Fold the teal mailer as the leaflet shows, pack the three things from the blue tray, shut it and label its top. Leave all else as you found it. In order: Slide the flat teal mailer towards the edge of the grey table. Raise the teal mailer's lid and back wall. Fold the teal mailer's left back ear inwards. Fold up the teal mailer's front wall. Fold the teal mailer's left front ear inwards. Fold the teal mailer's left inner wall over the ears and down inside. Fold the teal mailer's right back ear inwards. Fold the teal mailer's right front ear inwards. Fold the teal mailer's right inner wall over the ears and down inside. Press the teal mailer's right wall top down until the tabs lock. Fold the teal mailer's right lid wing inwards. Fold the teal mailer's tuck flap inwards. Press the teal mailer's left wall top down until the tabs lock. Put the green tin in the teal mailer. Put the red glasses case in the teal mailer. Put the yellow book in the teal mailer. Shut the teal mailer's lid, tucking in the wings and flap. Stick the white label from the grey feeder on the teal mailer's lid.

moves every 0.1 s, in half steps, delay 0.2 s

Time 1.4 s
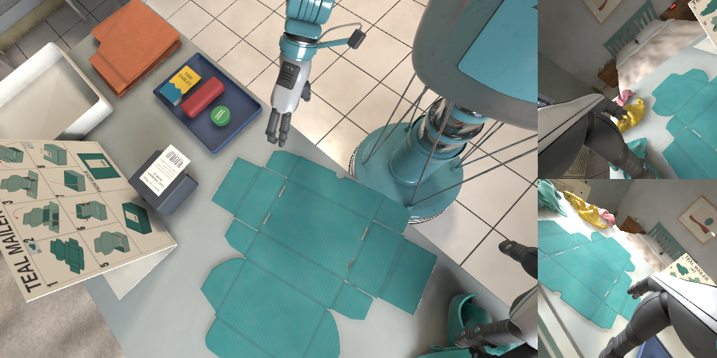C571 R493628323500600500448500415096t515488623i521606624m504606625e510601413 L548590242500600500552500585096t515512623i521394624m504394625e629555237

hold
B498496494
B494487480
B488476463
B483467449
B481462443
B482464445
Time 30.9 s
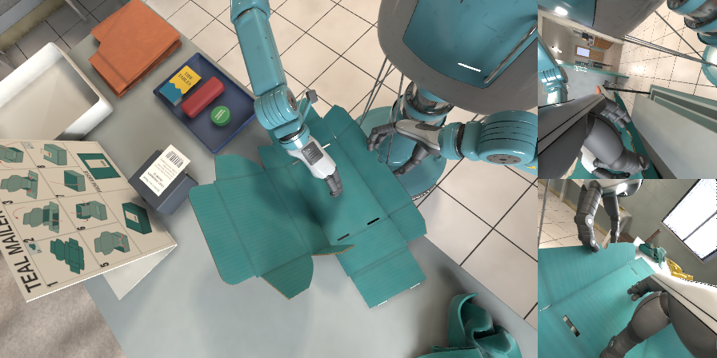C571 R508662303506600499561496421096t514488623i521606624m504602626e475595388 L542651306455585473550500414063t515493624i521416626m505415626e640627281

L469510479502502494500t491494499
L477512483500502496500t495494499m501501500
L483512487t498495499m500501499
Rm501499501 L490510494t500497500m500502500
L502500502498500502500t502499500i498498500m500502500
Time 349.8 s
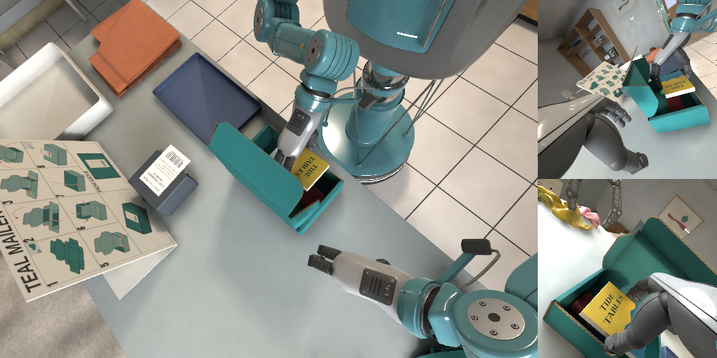C571 R494638300494599489434488426069t515504625i520588625m504588625e484625387 L513623251488598517596516475061t515492624i521415626m504415625e598582277

hold
hold
hold
hold
R498500500
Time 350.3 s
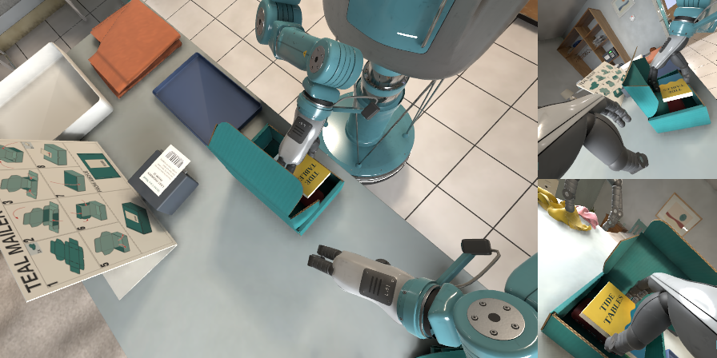C571 R494639299495599489433488426069t515504625i521588625m504588625e485624384 L513623251488598517596516475061t515492624i521415626m504415625e598582277

hold
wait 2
R491524488508500492500
R481548479517500487500
R483558481515500489500
R490554490506500492500
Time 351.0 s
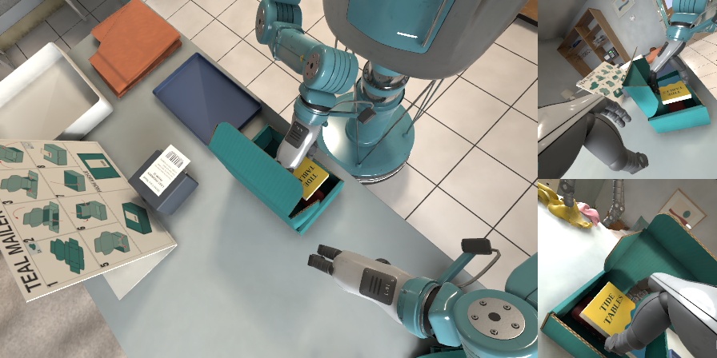C571 R493642298498600493433493426069t515504625i521588625m504588625e485624383 L513623251488598517596516475061t515492624i521415626m504415625e598582277

R496542496
R498530498
R500516500
R500506500
hold
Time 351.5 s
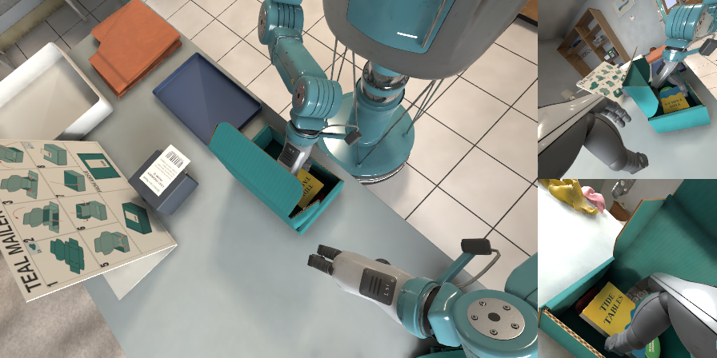C571 R491654296503600498433500426069t515504625i521588625m504588625e486624383 L513623251488598517596516475061t515492624i521415626m504415625e598582277

hold
Rt500514500i500491500m500494500
Rt499500500i500499500m500499500
Rt500499500i500501500m500501500
Rt500499500i500502500m500502500
Rt500499500i500503500m500503500
Rt500498500i500503500m500503500
Rt500494500i500508500m500508500
Rt501496500
hold
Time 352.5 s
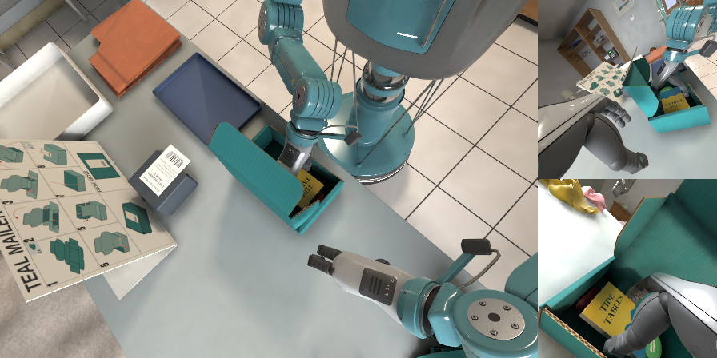C571 R491654296503600497433500426076t514500624i521591625m504591625e486625384 L513623251488598517596516475061t515492624i521415626m504415625e598582277

hold
hold
hold
R500484498
R498456498e487482483
R498432508498500502500e467474485
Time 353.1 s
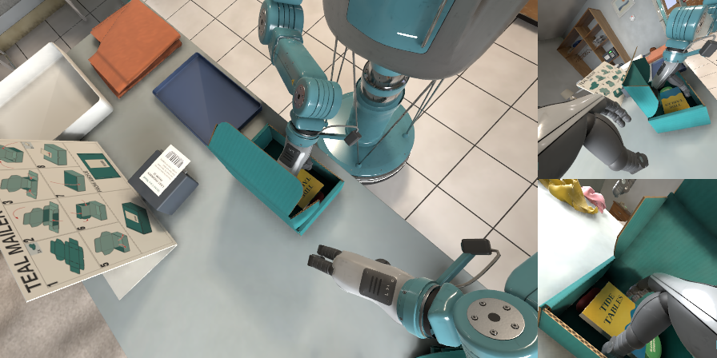C571 R491654296503600497433500426087t515496624i521598625m504598625e486625384 L513623251488598517596516475061t515492624i521415626m504415625e598582277

R499422528494500506500e462482498
R497440562494500508500e467506527
R494472600e469526563
R481494617500494500500e458530590
R465498613498480498500
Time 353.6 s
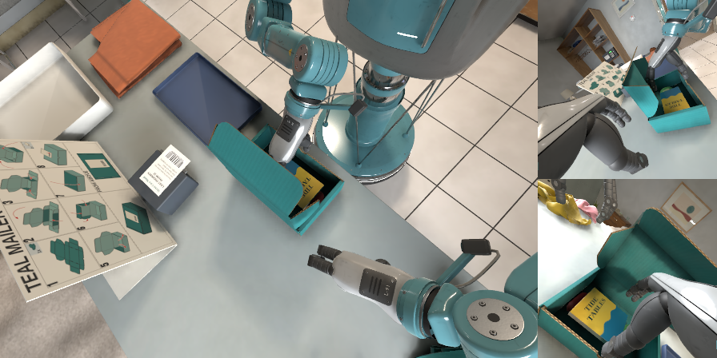C571 R490638304499600493433494426087t515496624i521598625m504598625e480622384 L513623251488598517596516475061t515492624i521415626m504415625e598582277

R448494592498464498500
R435488565498452498500
R428482549496446498500
R426482543494444496500e432454601
R426480541494444496500e440446595
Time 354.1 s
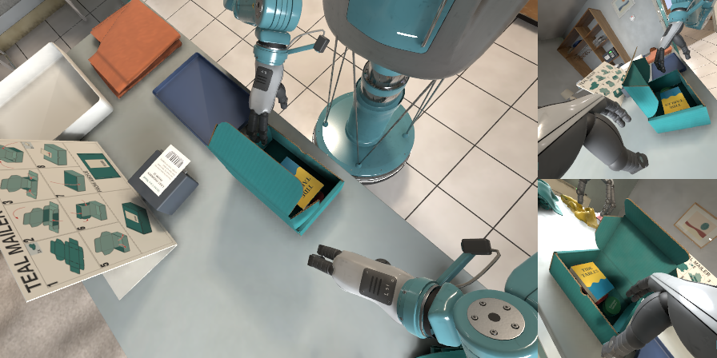C571 R479636328502600491456493410087t515496624i521598625m504598625e464624411 L513623251488598517596516475061t515492624i521415626m504415625e598582277

R426480541494444496500
R426480541494442496500
R428480543494444496500
R423478525494448498500
R416474492494454498500
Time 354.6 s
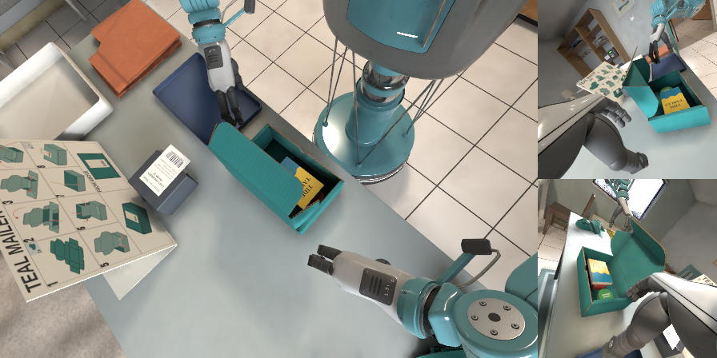C571 R460631339510599489506488401087t515496624i521598625m504598625e448609435 L513623251488598517596516475061t515492624i521415626m504415625e598582277

R420474452496466498500 L490500504
R430474417 L473498515498500500500
R452480402500496500500 L461498522
R482486405 L459498526498500500500
R512494412 L457498526496500500500
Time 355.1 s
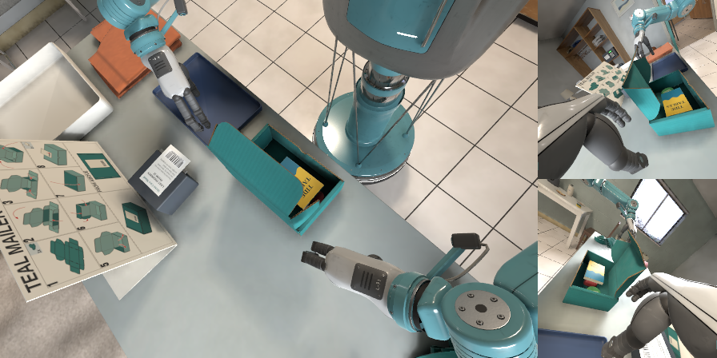C571 R440624329516598489534484407087t515496624i521598625m504598625e442602424 L510623253488598516596516475061t515492624i521415626m504415625e597582277

R536498419 L457496526
R537500442 L467496521
R519500473 L483498511
hold
hold
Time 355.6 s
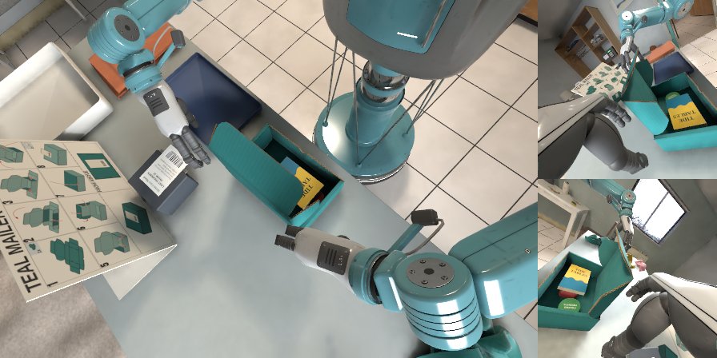C571 R444622310515598490534485407087t515496624i521598625m504598625e445600402 L500623259488598514596515475061t515492624i521415626m504415625e590582278

hold
hold
hold
L502500498498500500500
hold
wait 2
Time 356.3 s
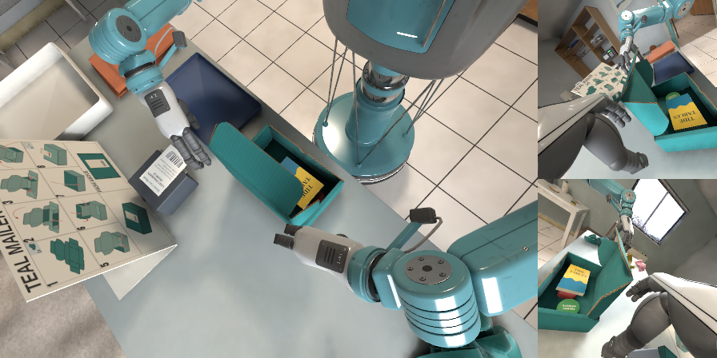C571 R444622310515598489534485407087t515496624i521598625m504598625e445600402 L500623259488598514596515475061t515492624i521415626m504415625e590582278

R510502492t500503500i500498500m500497500 L491500512500494500500
R519502485500502500500t500508500i500492500m500492500 L483502521500486500500e512496497
R523502483t500512500i500488500m500488500 L479504525500484500500
R521502483500504500500t500502500i500499500m500499500 L479502525498484500500
R521502483500504500500t500511500i500494500m500497500 L481502527498484500500
R521504483t500503500i500496500m500496500 L481502527498484500500
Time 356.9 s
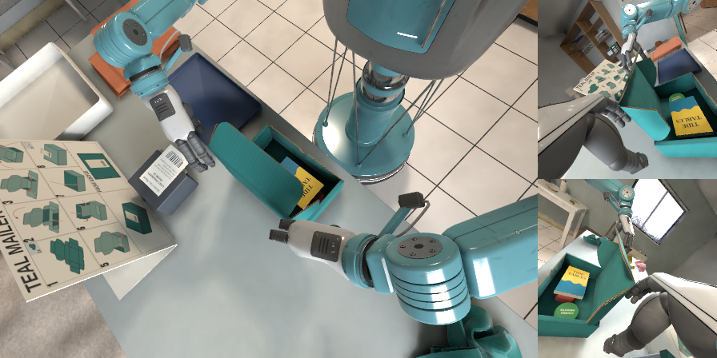C571 R447623307515598489533485407072t515503625i521590626m504591625e446600400 L497623262487598512597515482061t515492624i521415626m504415625e592582277

R521502483500504502500t500508500m500496500 L481504525498484498500
R521502483500506502500t500499500i500500499 L479504525500484498500
R520502491502516502500i501500500m500499500 L485502523500486500500
R522504499502526502500i501500500 L489500520500490500500
R522500499502528502500i500499500 L493500514498492500500
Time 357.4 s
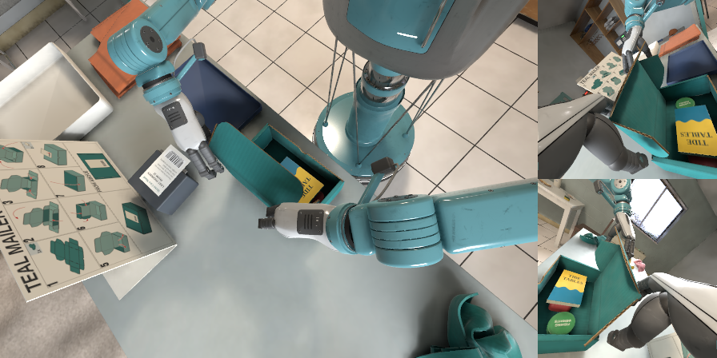C571 R452623303514598488529485406060t515511625i521585625m504587625e448601397 L492624269487599509599513496061t515492624i521415626m504415625e592581277

R522500495502524500500t500499500 L493500512
R520500491500514500500 L494500510500500500500
R522502493498504502500 L495502512500504502500
R526508507489498512500t502501500i500501500 L509506520490506510500
R529514523479496521500 L523512529477506519500
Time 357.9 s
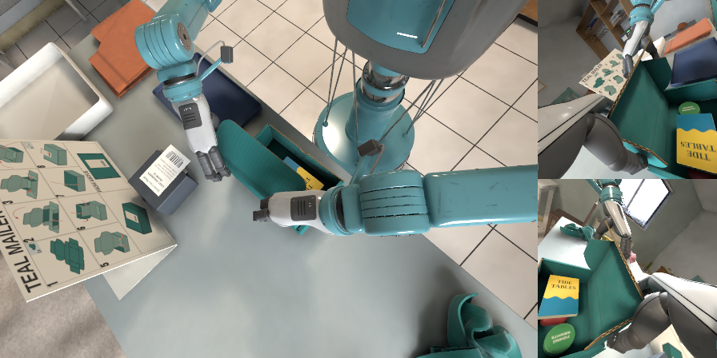C571 R458624301510599488510487401063t514507625i521585625m504586625e449604398 L490624273487599508599513502062t515492624i521415626m504415625e592581277

R535516534473494527500t503502500 L528516537471506525500
R536518536471494527500t503502500 L530518539469506525500
R535520534471494527500t504502500 L530520539469506525500t501499501
R533520533473496527500 L528520539471506525500
R529522529477496523500 L524522535475506519500
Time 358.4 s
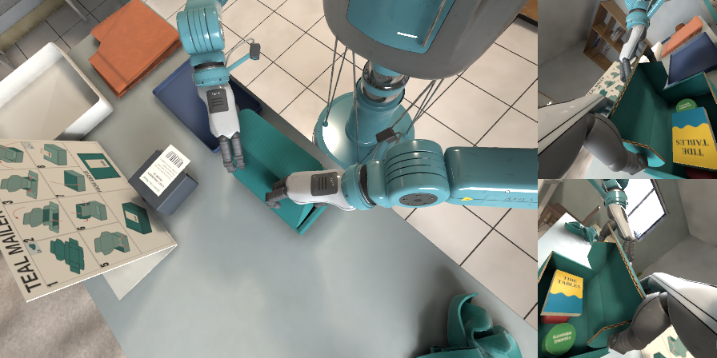C571 R464626306494595470517471406063t514507624i521585625m504586625e450611410 L495626279470595490595529493062t515492624i521415625m504415625e604586277

R525526525481496519500t503502500 L521526529479506515500t501498500
R521530521485496517500 L519530527481504513500t501497500i500502500m500501500
R521532521485496515500i500499500 L519532527481504511500t501492500i500506500m500503500
R521538521487496515500t502502500 L521538523482504509500t501487499i500510500m500505500
R517540521489496516500 L519542521484506509500t500490499i501509500m500503500
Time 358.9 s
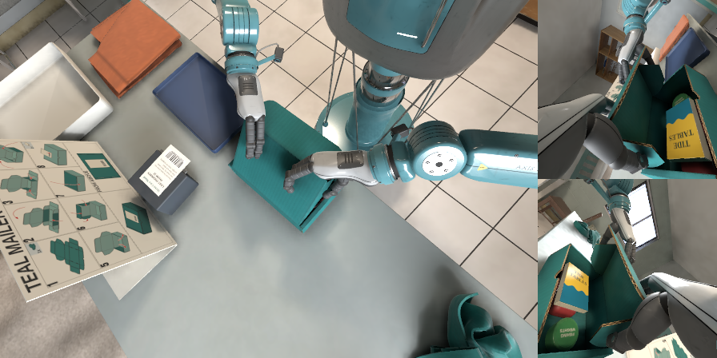C571 R470632313478584451527457414063t516508624i521586625m504586625e456619425 L500632286453584473588543482062t515492625i520414625m504415625e616597283

R511528513494496510500t501503500 L511532513t500494499i501508499m500504499
R502506504 L506512500t499499500m500503500
R484478503 L507484484498500498500t499501500i501505500
R466458505502498500500 L513460471498498498500t499502500i501503500
R450458500506490498500t499501500 L515446471506492498500t500499500i500504500m500502500
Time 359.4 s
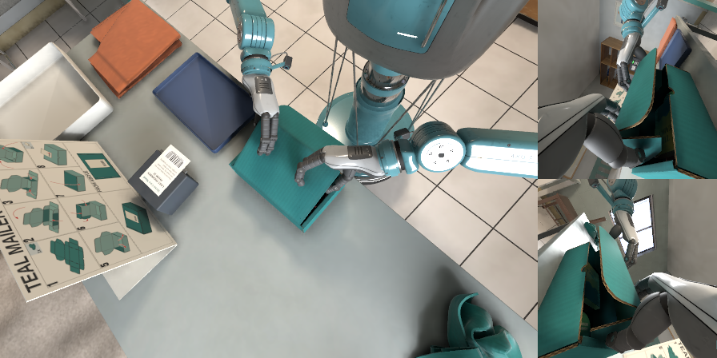C571 R474638316472578444534453419063t516508624i521586625m504586625e461622432 L503638290446578467584547474048t515483624i520419625m504421625e621605289

R442470493512480497500t499499500 L513442477512484499500t500503500i500498500m500497500e509466484
R439484485516476495500 L509448486516478497500t500507500i500492500m500492500
R439492483518474493500t499498500 L508454492518474497500i500491500
R439496481518472491500e460430464 L508456496520472497500i500495500
R439496479518472491500e482464455 L508456498520472499500i500499500m500499500
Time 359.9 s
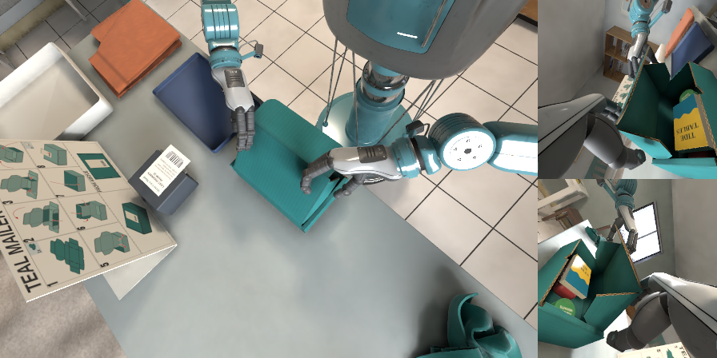C571 R462630316480582447543459420061t516509624i521585625m504586625e445605430 L507625283451581467587547486053t515487624i521418625m504419625e623597285

R443498477518470491500e495488442 L506456498520472499500i500501500
R441498477518468491500 L508456496520470497500
R441498475518466491500 L508454496520470497500
R441500473518468493500 L508454496522470497500
R463512466518472493500 L506454500522470497500
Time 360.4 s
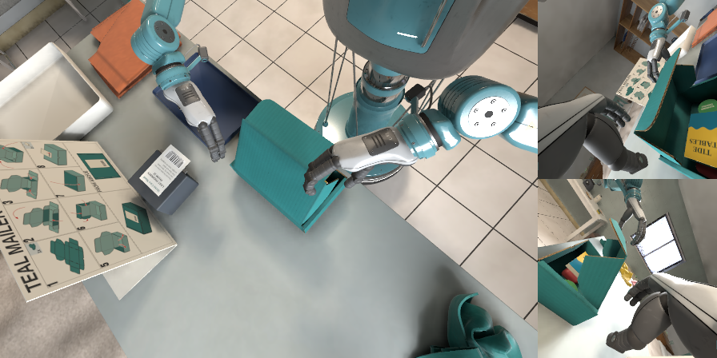C571 R446630311499591459561468427062t515508624i521585625m504586625e439595417 L509614283462588471588544518062t515491624i521414625m504415625e619596283

R500536450514478495500 L498456504522470497500
R535558439510486498500 L479464519518476497500
R557566438 L452480540510484498500
R565566441 L431494557e396506505
R569564443500502500500 L423502563500498500500e395504513
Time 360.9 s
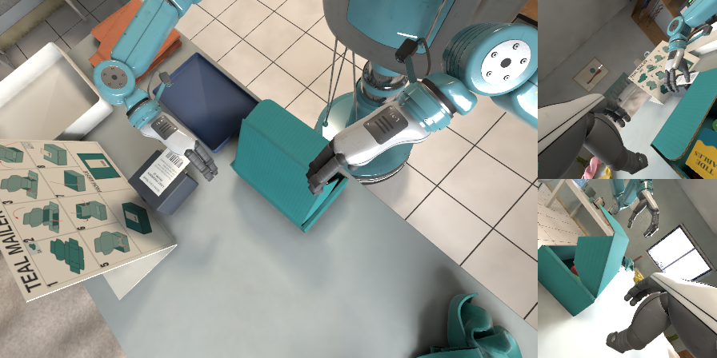C571 R442636300514595472575472440062t515508624i521585625m504586625e447592388 L509603284470593480580536548062t515491624i521414625m504415625e607594281

R568560447 L423506563e401504522
R568554453 L425508561
R556540466 L440504551
R529520483 L469502527
L492500508
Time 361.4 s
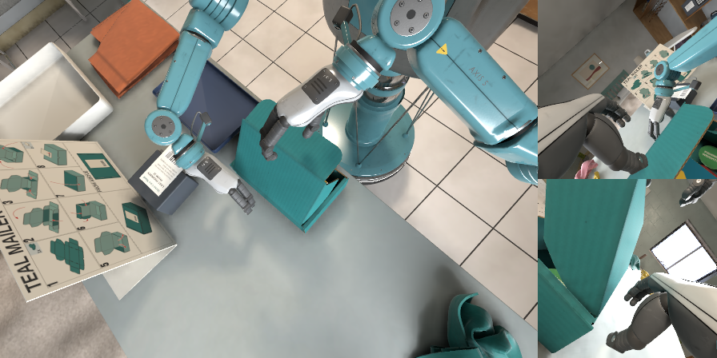C571 R460652286514595473575472439062t515508624i521585625m504586625e461595373 L490603300471594481579534551062t515491624i521414625m504415625e580596285

hold
R500500500
L500502500
R506500506 L504512502
R513500513e472516535 L508526504
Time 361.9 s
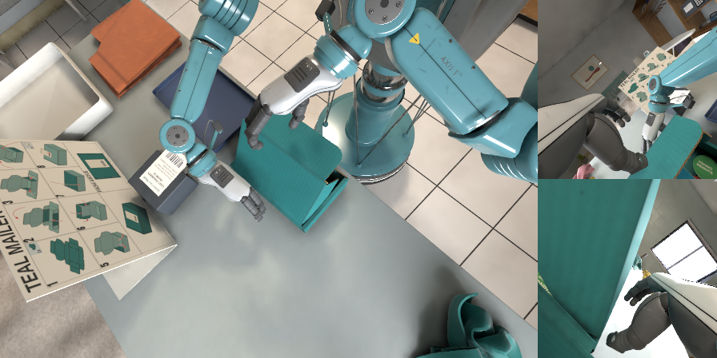C571 R464655283513595473574473439062t515508624i521585625m504586625e465596370 L486603304471594481579535551062t515491624i521414625m504415625e575596287

R515502517 L510532506
R517500517 L510534508
R512500511 L515548515502500498500
R504500504 L521568521502500496500
L523578525502500496500e527534513
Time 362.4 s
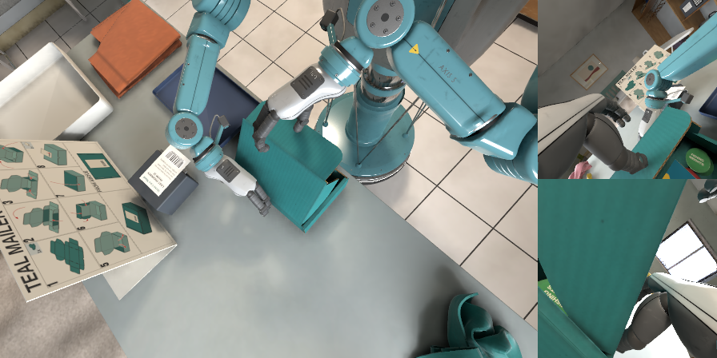C571 R467655287513595473575473439062t515508624i521585625m504586625e459599377 L488610305471594481579535551062t515491624i521414625m504415625e578600288

L523578525502500496500
L510564508504500494500t500501500
Ri500501500 L492550492504500492500
L481538479504500492500
L479530477504500492500t500499500
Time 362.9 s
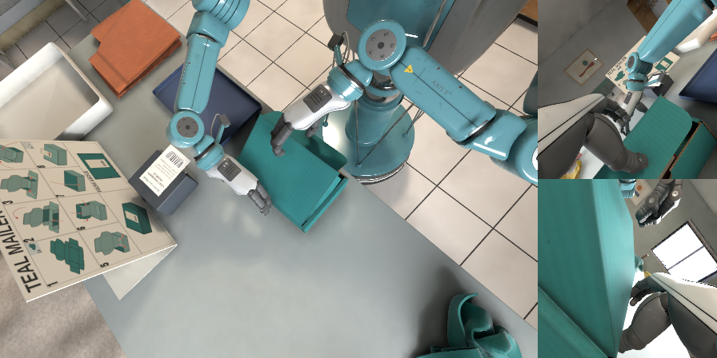C571 R467655287513595473574473439062t515508624i521585625m504586625e459600378 L493628310476596484580529552062t516492624i521414625m504415625e584608291

L489530485504500496500
Ri501500501 L500532498t499496500
L508536508498500504500t499495501
L513532513494500510500t499494501
L521524523e524518507
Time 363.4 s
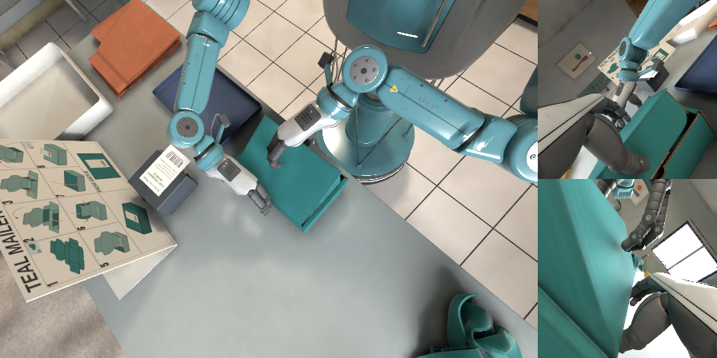C571 R467655287513595473574473439063t515508624i521586626m504586625e459600378 L490637308480597487581524553065t516495624i521414625m504415625e584609293

L529520531t499494500e520514507
Ri500499499 L525522527t499494500i500503500e516514509
Ri500500499 L515532517500500500500i500504500m500504500e514514509
L508538508i500505501m500505500
R500500500 L504538504t500498500m500506500
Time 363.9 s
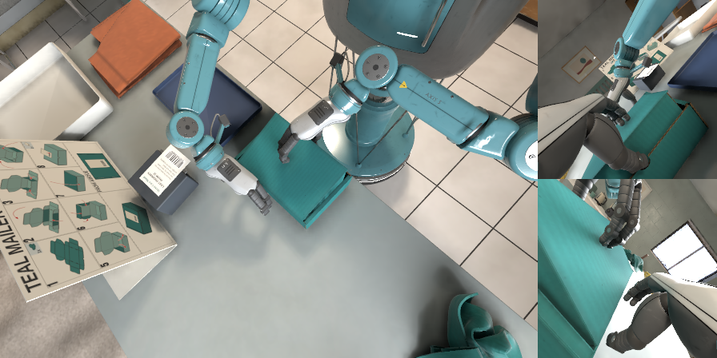C571 R467655287513595473574473439062t515508624i522585626m504586625e459600378 L495643313475596484580530552063t515490625i521412625m504411625e589614295

L502528504m500506500
Lt501498500m500507500
Lm500507500
Lm500507500
hold
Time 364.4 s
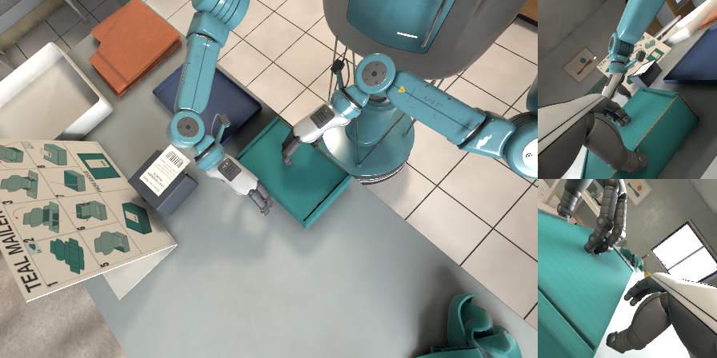C571 R468655287513595473575473439063t515508624i522585625m504586625e459600379 L496648313475595483580531552062t515492625i521416626m504413625e591616297

R490478500t500506500i500494500m500495500 L508492502500502496500i500502499
R474428499t500511500i500489500m500489500 L522458505500506496500m501508499
R460396504496506500500t500512500i500488500m500488500 L528434499500512496500t500500499i500499499m501505499
R453402520490518498500t500511500i500489500m500488500 L523442487500522494500t500502500i500497500m500497500
R450436538484532495500t500504500i499497500m500499500 L513464475500532492500m500495501e532444453
R452472550478544493500t500498500m500499500e447518620 L506478464500538490500
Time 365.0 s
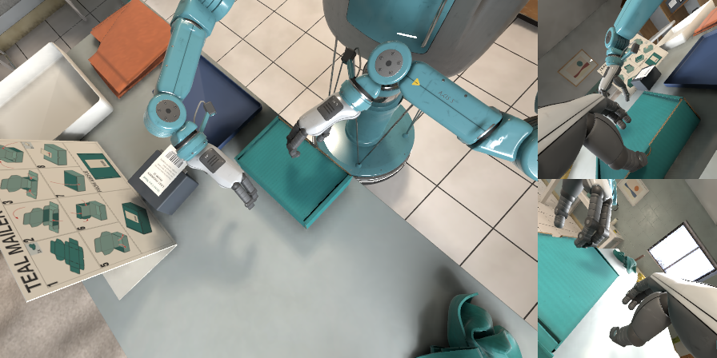C571 R462639288512595471573471437041t515519624i522574625m504575625e454595381 L500639314476596485584528547056t515490624i521417625m505420625e593613294

R456496554474550493500t500502500i500498500m500498500 L502486456498542490500m500498500
R457504558472552493500t500507499i500495499m500496499 L500490454498542490500
R462504554472548493500t500501500i500499500m500498500 L500492456500540492500
R466504549476542493500t500503500i500499500m500498500 L500494462500536492500
R472502541478538493500t500498500i500502500m500500501e515532573 L500494464500532492500
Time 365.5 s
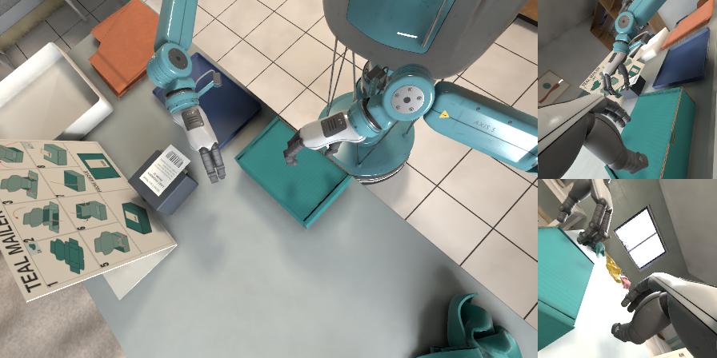C571 R449634300500586449540454421030t515525624i521569625m504570625e442599411 L501634303480598491597521514061t515492625i521415625m504415625e601598283

R474500541476540493500t500504500i500498500m500498500e549576568 L500496464498532492500
R468502545476544493500t499500500i500500501m500500499e583608564 L500496462498536492500
R460504548474548495500m500500499 L500494460498538490500
R456504552474552495500t500499500m500501500 L500492456500540490500
R454508554474554493500t500499500 L500492456500542490500
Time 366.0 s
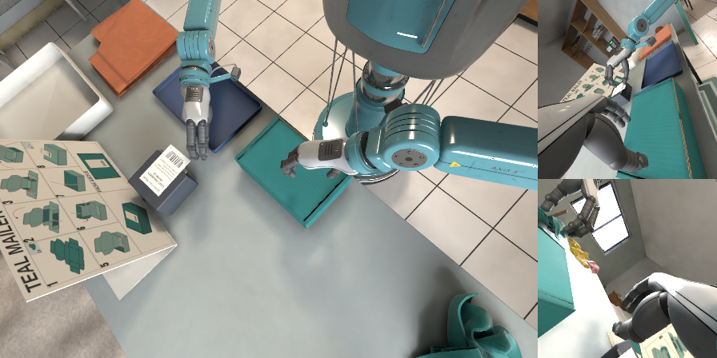C571 R440633311483574435508435424028t515526624i521569626m504569625e450612431 L501633294485599495598514483062t515492625i521415625m504415625e603586278

R454512552474554493500 L500494456498542490500
R458538538474554493500i500500499 L498492458498544490500
R465578514474554493500 L498494458498544490500
R480586497480540495500 L499494466498534494500
R496552492492520498500
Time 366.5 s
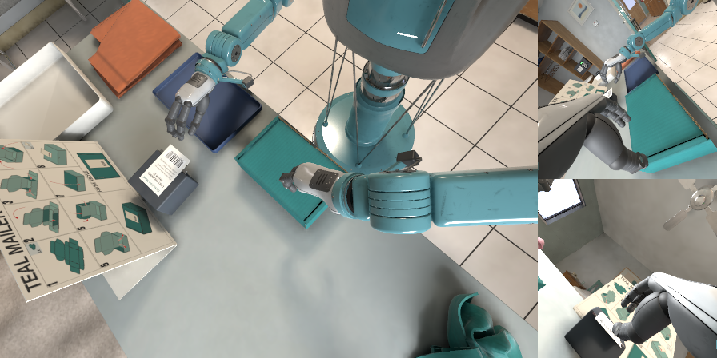C571 R428638324455559433472420447030t515524624i521569625m504570625e487636433 L501631282494600499585505448062t515492625i521415625m504415625e595582277

L500498496
hold
L500502500500500498500
hold
L500500500
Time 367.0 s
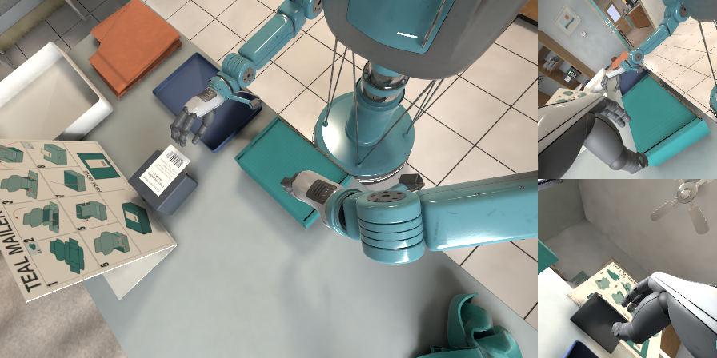C571 R426647323447556436465417457030t515524624i521569625m504570625e503639422 L501630279495600499579503439062t515492625i521415625m504415625e590581277

hold
L500500500
R502500498
hold
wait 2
R491500486
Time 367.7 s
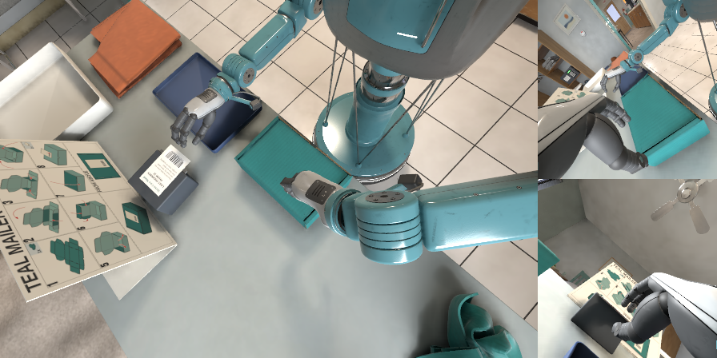C571 R426647323447556436464417456030t515524624i521569625m504570625e503639421 L501630279496600499579502438062t515492625i521415625m504415625e589581277

R481500469
R478500465
R479502471
R481500477
R483498481
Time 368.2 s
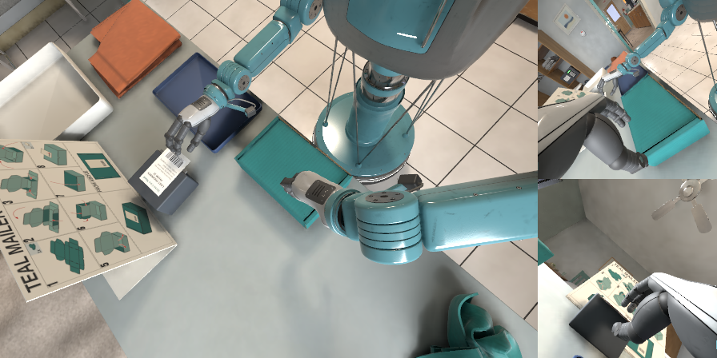C571 R423647317447556436464417457030t515524624i521569625m504570625e500639417 L501630279496600499579502438062t515492625i521415625m504415625e589581277

R491500488
hold
hold
hold
Rt500504500i500496500m500495500 Lt500495500i500506500m500506500
Lt500489500i500511500m500511500
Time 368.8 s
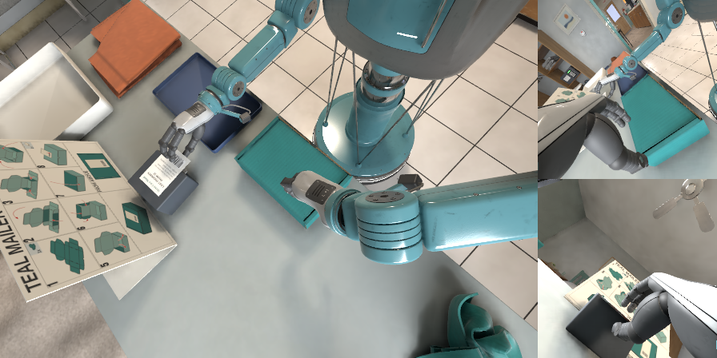C571 R420647314447556436464417456030t515524624i521569625m504570625e496638413 L501630279496600499579503438062t515492625i521415625m504415625e589581277

Rt500504500m500495500 Lt500497500i500502500m500501500
Rt500504500i500496500m500495500 Lt500493499i500504499m500502499
Rm500495500 Lt500498500i500503500m500503500
Rt500503500i500496500m500495500 Lt500496500
Rt500504500i500496500m500495500 Lt501500500i500500501m500499500
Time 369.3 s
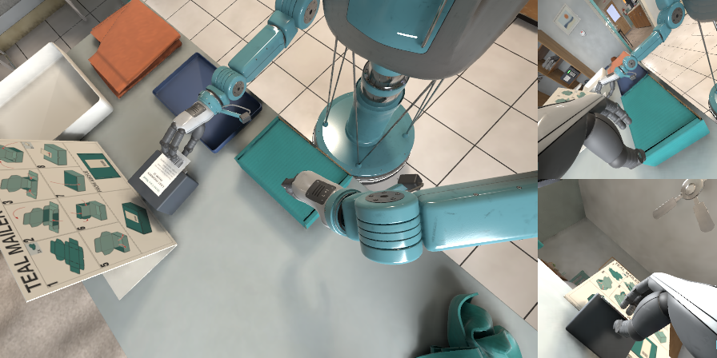C571 R420647314447556436464417456019t515530624i521564625m504562625e496638413 L501630279496600499579503438047t515483624i521422625m504421625e589581277

Ri500496500m500495500 Lt500494499i500503500m500501500
Rt500504500i500496500m500495500 Lt500499500i500501500
Rt500504500i500496500m500499499 Lt500496500i500503500
Rt500504500i500496500m500500499 Lt500502500i500499500
Rt500504500i500496500 Lm500501500
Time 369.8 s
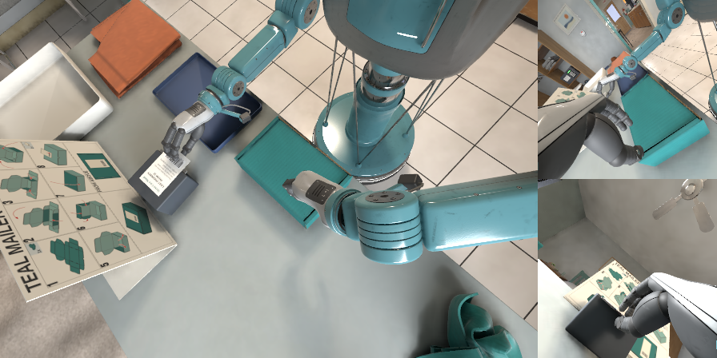C571 R420646314447556436465417457008t515535624i521558625m504557626e496638413 L501630279496600499579503438039t515479624i521426625m504425625e589581277

Rt500504500 Li500499500
Rt500505500i500501500
Rt500504499i500497499m500499500
Rt501508497i500493497m500497499
Rt501511495i499489496m500495498
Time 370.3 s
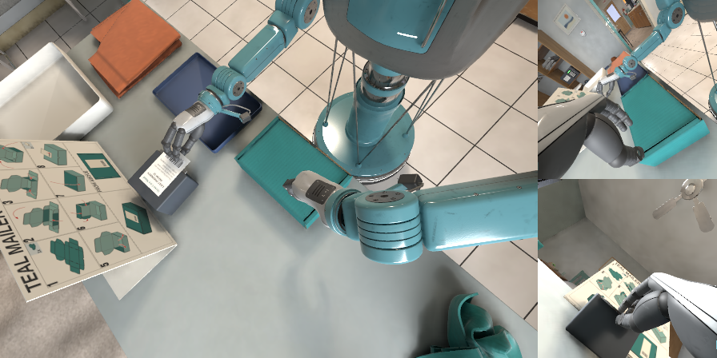C571 R420647314447556436464417457003t515539625i521557626m504557625e497638413 L501630279496600499579503438040t515481624i521425625m504426625e589581277

hold
Rt501508497
Rm501495498
hold
hold
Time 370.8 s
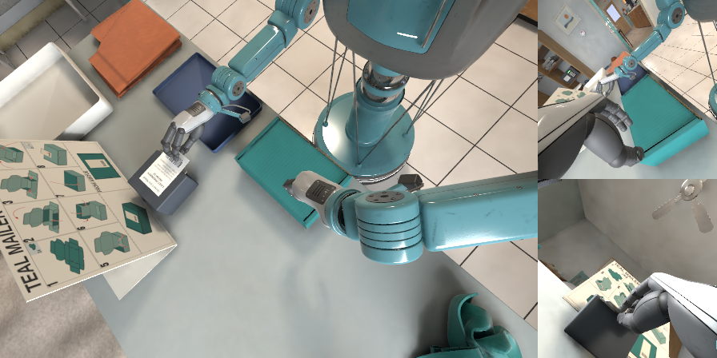C571 R420646314447556436465417457000t515541623i521555625m504556625e496638413 L501630279496600499579503438040t515481624i521425625m504426625e589581277

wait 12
R496482496e451494530
R494458494500500500500e414484548
R492428496e389476559
R494398498492506504500e383468559
R514374509486508507500e408470554
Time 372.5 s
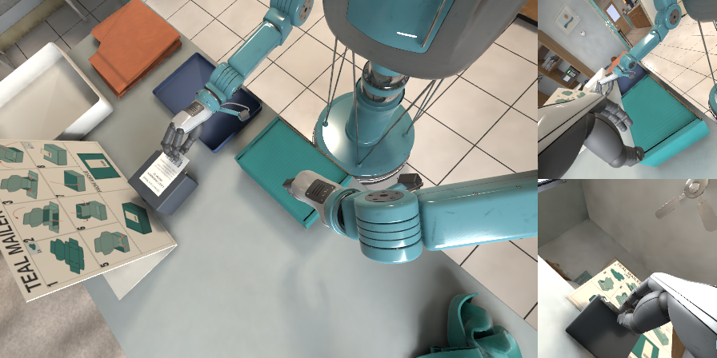C571 R420645313450559437464419453000t514541623i520554625m504555625e493638415 L501630279496600499579502438040t515481624i521425625m504426625e589581277

R543388518488506507500t502509497i500494498
R584436512492504508500
R612472503492502508500
R626498496492504508500e586528502
R626508494492504508500e558514505
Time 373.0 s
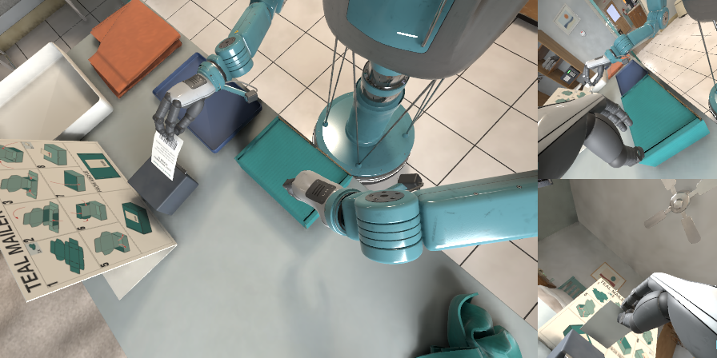C571 R431621315443550435467413462000t515542623i521552625m505554624e480634425 L501630279496600499579502438040t515481624i521425625m504426625e589581277

R628512494492504508500e536508506
R628514494494502508500e522504499
R630514494494502508500e509502486
R628514494492504508500e521504479
R626514494492504508500e547506474
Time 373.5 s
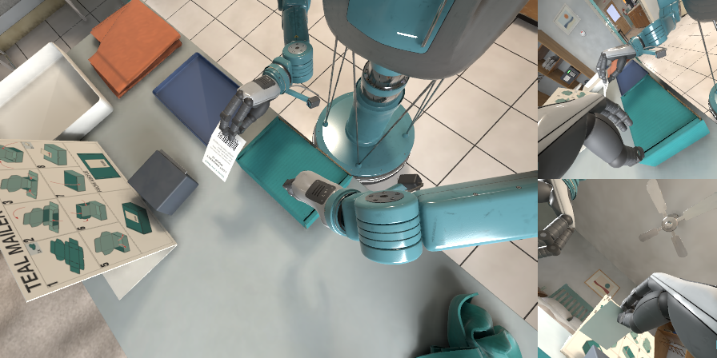C571 R465623313438541434472409469000t515542623i521552625m505554624e495638425 L501630279496600499579502438040t515481624i521425625m504426625e589581277

R620514493494502506500
R578508495496500504500
hold
R500500500500500500500
hold
